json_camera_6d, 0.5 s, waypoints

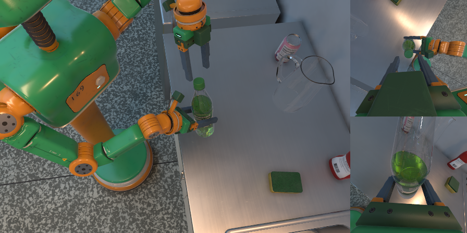R 102 -8 813, 74 -15 66, 61 56 -56, 59. L 59 -123 653, 17 61 77, -73 60 -32, 51. Camera 841, 3 -39 -92
{"right": {"position": [0.102, -0.008, 0.813], "rotation": [0.282, -0.817, -0.503, 0.611, 0.557, -0.562], "gripper": 0.059}, "left": {"position": [0.059, -0.123, 0.653], "rotation": [0.658, 0.514, -0.550, -0.734, 0.600, -0.318], "gripper": 0.051}}

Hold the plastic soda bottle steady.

{"right": {"position": [0.101, -0.010, 0.812], "rotation": [0.280, -0.818, -0.503, 0.613, 0.555, -0.562], "gripper": 0.049}, "left": {"position": [0.058, -0.122, 0.654], "rotation": [0.645, 0.526, -0.554, -0.746, 0.591, -0.307], "gripper": 0.051}}
